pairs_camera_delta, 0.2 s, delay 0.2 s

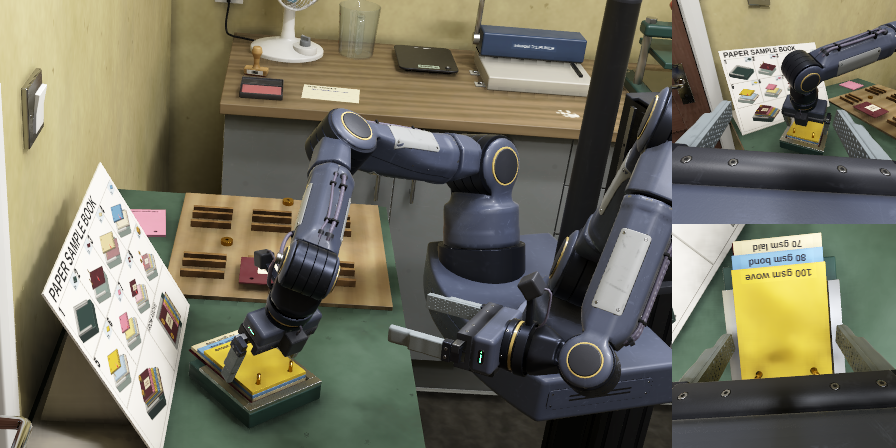R -113 207 1596, -34 65 68, 77 -23 60, 110. L 104 121 1343, -88 -22 42, 46 -27 84, 110. Base. Camera 966, 9 -89 -44

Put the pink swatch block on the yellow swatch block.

R: position x=+10 y=-19 z=-7 | L: position x=+0 y=+0 z=+0 | base forward=+0 left=+0 turn_left=+0.0
